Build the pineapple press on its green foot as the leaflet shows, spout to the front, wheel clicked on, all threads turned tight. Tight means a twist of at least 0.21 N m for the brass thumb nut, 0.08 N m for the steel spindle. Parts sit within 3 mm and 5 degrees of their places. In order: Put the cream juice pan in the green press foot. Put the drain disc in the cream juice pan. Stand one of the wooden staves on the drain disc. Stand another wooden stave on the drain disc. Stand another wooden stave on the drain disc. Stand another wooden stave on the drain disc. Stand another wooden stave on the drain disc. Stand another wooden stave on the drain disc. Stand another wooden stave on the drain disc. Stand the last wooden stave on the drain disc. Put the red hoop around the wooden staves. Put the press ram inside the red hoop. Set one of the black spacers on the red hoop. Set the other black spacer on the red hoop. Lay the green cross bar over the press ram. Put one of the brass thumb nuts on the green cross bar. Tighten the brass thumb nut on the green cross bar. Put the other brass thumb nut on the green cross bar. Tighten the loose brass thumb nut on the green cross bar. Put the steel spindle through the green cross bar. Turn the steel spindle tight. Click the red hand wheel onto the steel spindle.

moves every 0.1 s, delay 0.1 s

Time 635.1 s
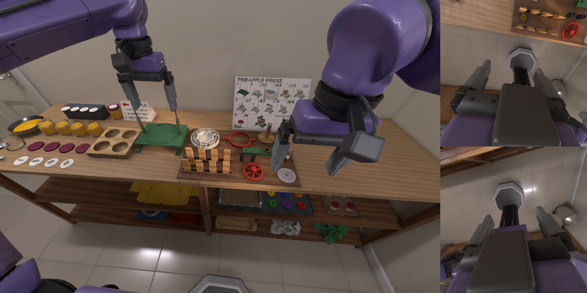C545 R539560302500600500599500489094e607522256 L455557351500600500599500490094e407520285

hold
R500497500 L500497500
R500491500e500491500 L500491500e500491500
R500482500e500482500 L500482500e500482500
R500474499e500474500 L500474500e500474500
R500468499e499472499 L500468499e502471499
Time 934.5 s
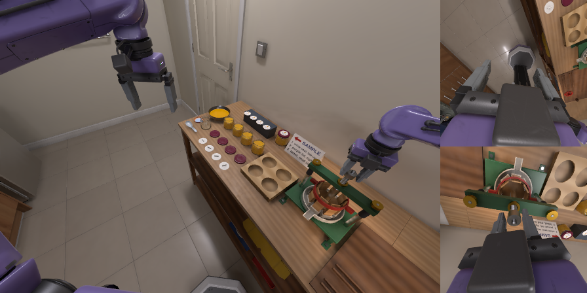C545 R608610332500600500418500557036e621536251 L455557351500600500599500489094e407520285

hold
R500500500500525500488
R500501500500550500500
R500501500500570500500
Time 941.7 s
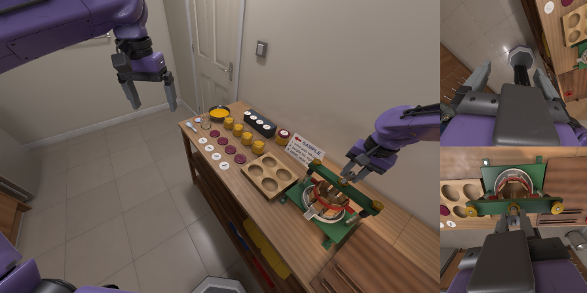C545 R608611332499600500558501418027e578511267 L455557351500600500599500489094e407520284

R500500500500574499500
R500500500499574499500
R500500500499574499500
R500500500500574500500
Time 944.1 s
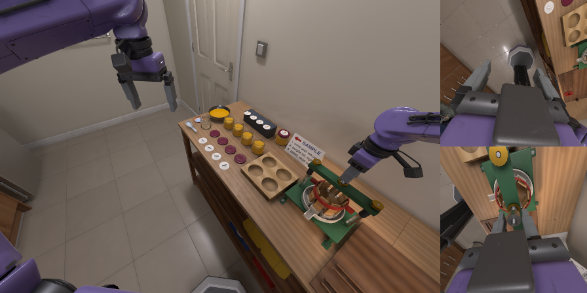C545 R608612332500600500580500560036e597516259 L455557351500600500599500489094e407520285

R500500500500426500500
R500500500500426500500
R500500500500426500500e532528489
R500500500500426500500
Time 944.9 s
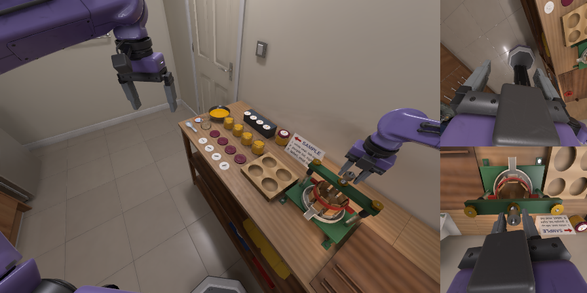C545 R608612332500600501421499562036e620535251 L455557351500600500599500489094e407520285

hold
hold
hold
R500500499500524500488e495493501
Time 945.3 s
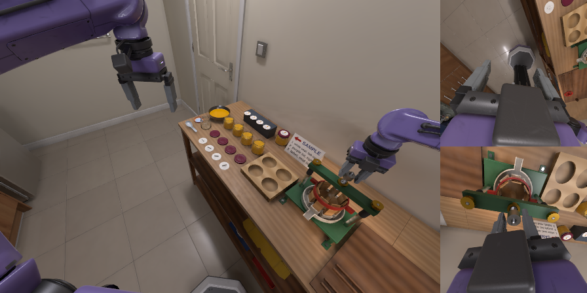C545 R608612332500600500418500557036e621536251 L455557351500600500599500489094e407520284

R500500499500548500500
R500500499500566500500
R500500500500570500500e476473507
R500500500500571500496
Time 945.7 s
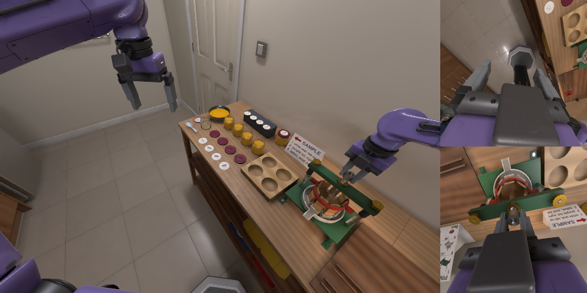C545 R608612332500600501469499595027e615529253 L455557351500600500599500489094e407520285

R500500500499571500500
R500500500499571500500e469475511
R500500500499570500500
R500500500500570500500
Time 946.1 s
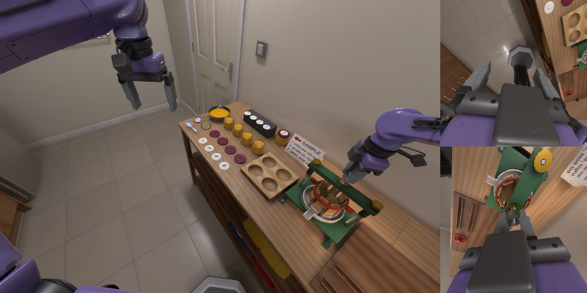C545 R608612332500600500551500586027e605520257 L455557351500600500599500489094e407520285

R500500500500570500500
R500500500500571500500
R500500500499568500500
R500500500499555500500
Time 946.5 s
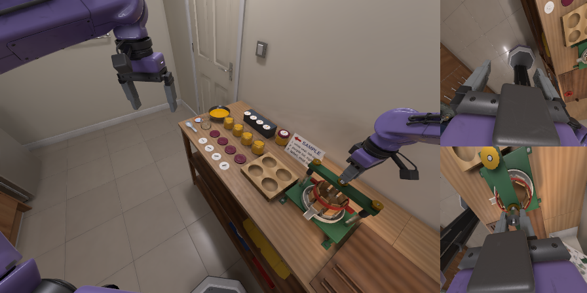C545 R608613332499600501598500518027e592514262 L455557351500600500599500489094e407520285

R500500500499539500500e482495509
R500500500500528499500
R500500500500524499500
R500500500500523500500
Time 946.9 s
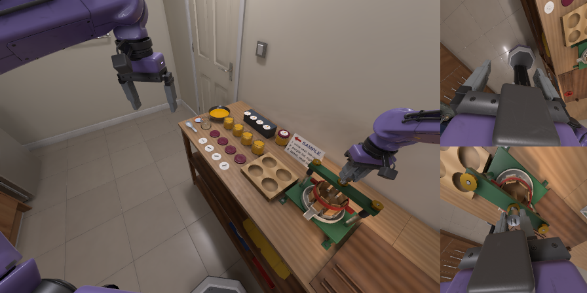C545 R608613332500600500598500479027e587513264 L455557351500600500599500489094e407520285

R500500500500525500500
R500500500500539500500
R500500500500554500500
R500500500500566500500
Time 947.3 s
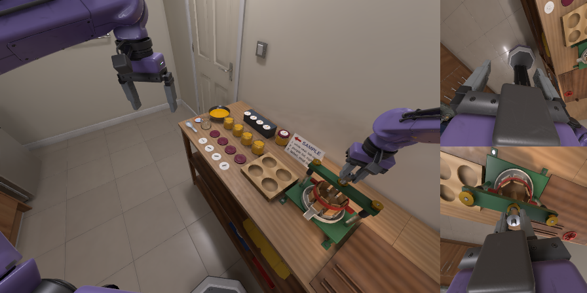C545 R608613332500600501577501437027e580512267 L455557351500600500599500489094e407520285

R500500500500569500500
R500500500500570500500
R500500500499568500500
R500500500499555500500
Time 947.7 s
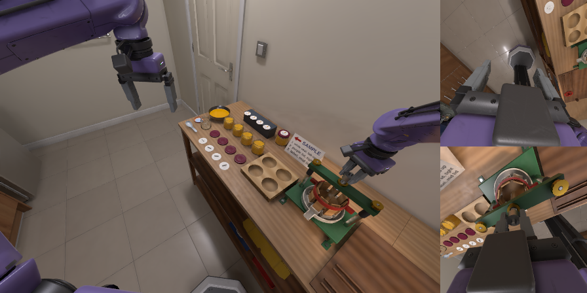C545 R608613332499600501515501401027e572512271 L455557351500600500599500489094e407520284

R500500500500539499500
R500500500500528499500
R500500500500496500500
hold
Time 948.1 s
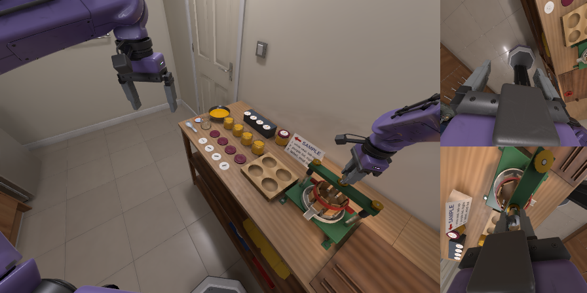C545 R608613332500600500469500405027e565514275 L455557351500600500599500489094e407520285

hold
hold
hold
R500500500500505500504
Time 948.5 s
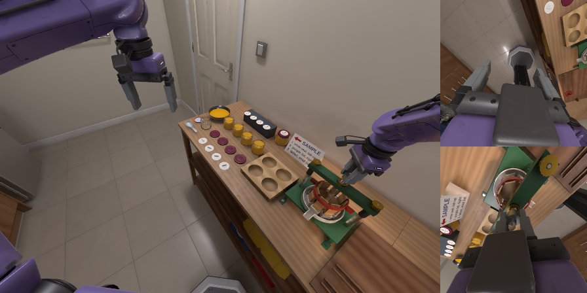C545 R608613332499600500480500402027e566514274 L455557351500600500599500489094e407520285

R500500500500511500500
R500500500500516500500
R500500500500516500500
R500500500500512500500
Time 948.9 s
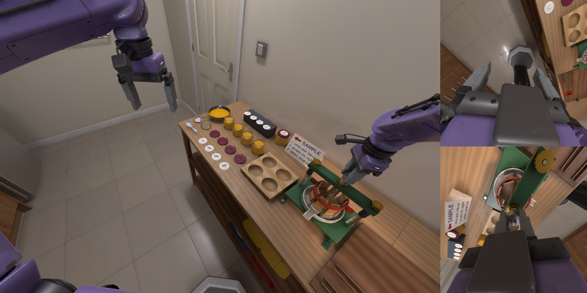C545 R608613332499600500468500405027e565514275 L455557351500600500599500489094e407520285

hold
hold
hold
R500500500500501500512
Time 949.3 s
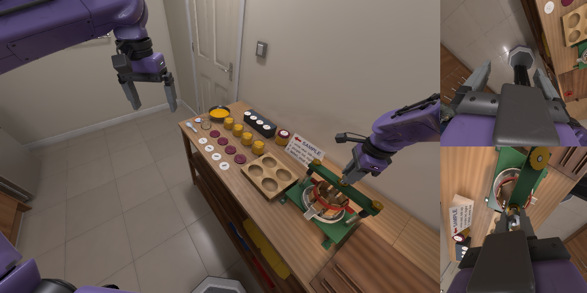C545 R608613332499600500462500407027e564514275 L455557351500600500599500489094e407520285

hold
hold
hold
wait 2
R500490499
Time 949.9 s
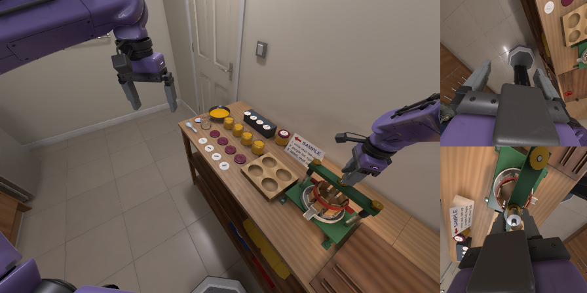C545 R608613332499600500461500408039e564514275 L455557351500600500599500489094e407520285

R501480499500501500503
R503467496500502500500
R507463491500504500500
R515471481500507500500
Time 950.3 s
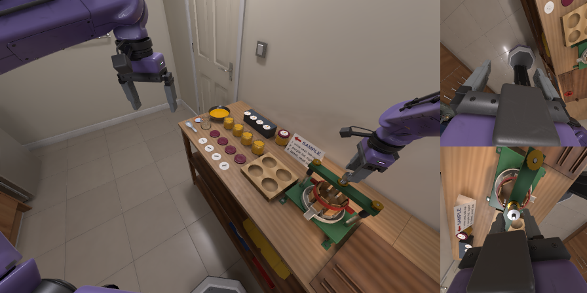C545 R608606331500600500460500408042e563513273 L455557351500600500599500489094e407520284

R524486471500511500500
R533503460500515501500
R539514454500518500500
R540520451499521500500
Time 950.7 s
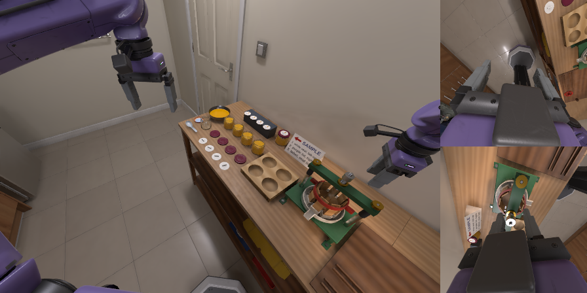C545 R617601321499600501448500415042e565509267 L455557351500600500599500489094e407520285

R540521451499522500500
R540522450499523500500
R541523448500522499500
R537526444500521499500
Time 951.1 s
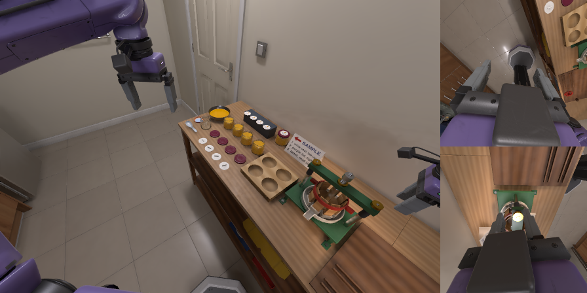C545 R633610301499600501425500434042e573509265 L455557351500600500599500489094e407520285

R531528441500519499500
R523530436499521500500
R518531432499524500500
R515531428499526500500
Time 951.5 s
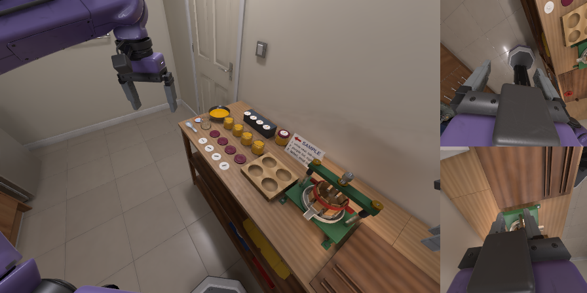C545 R642620280499600501411499455042e582510263 L455557351500600500599500489094e407520285

R513532427499527499500
R510533426499527499500
R505533426499528499500e530511491
R498533426499527500500e530513492
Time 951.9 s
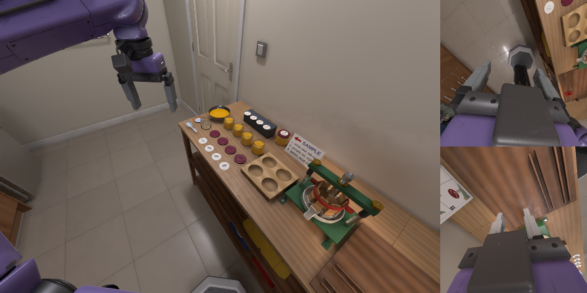C545 R646630258499600501402499483042e590512259 L455557351500600500599500489094e407520285

R491532426499527500500e530515493
R484532427499526500500e532516489
R481532427499526499500e534520488
R478532428499526499500e536525488
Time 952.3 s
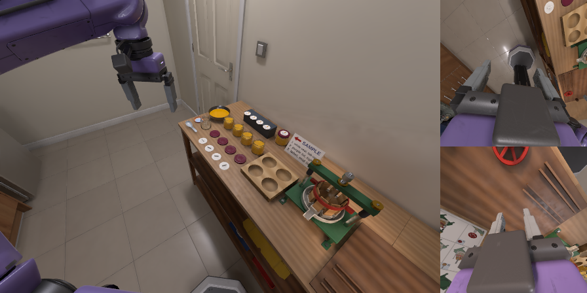C545 R643642232499600501401499515042e601516255 L455557351500600500599500489094e407520284

R479533430499526499500e539533489
R481534438499522500500e539536486
R485534449499517500500e537538486
R491530467499510500500e528531486
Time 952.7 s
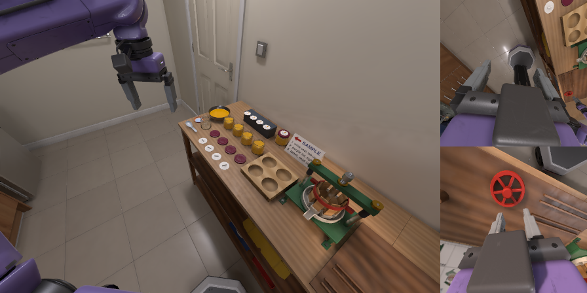C545 R635655207499600501411499545042e617530249 L455557351500600500599500489094e407520285

R495524482e519523489
R498514494
hold
hold
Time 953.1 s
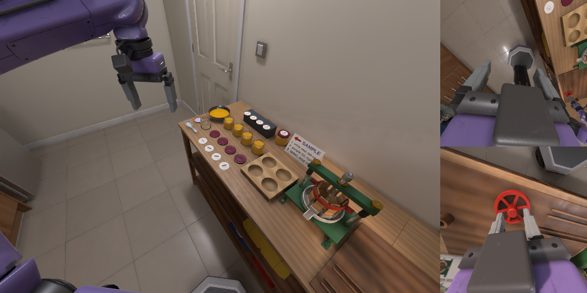C545 R634661202499600500413499549042e622536246 L455557351500600500599500489094e407520285

hold
hold
hold
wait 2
R503509501500501499500e505508499
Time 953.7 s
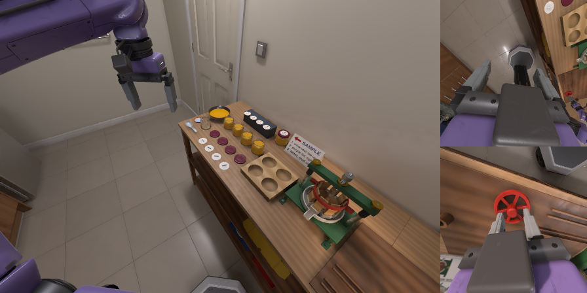C545 R634661202499600500413500549042e622536246 L455557351500600500599500489094e407520285

R505517501e509516499
R505524501e512520496
R503523500e510518493
R501516500e507511494
